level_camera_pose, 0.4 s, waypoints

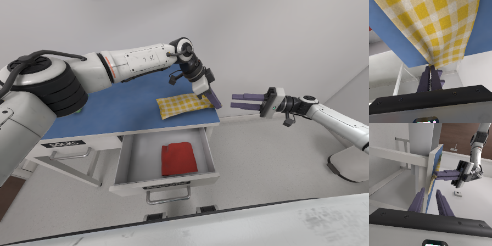R 219 375 421, -96 14 26, -15 -99 -2, 38. L 139 366 388, 59 81 0, -1 0 100, 5. Base. Head -7 52. Camera 1147, 0 78 62, 100 0 0
R555594355404514526485401498038 L535591347559581500499500600005 B500500500 E500500

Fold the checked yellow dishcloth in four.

R548594357407525528473404497038 L535591347559581500499501600005 E501500
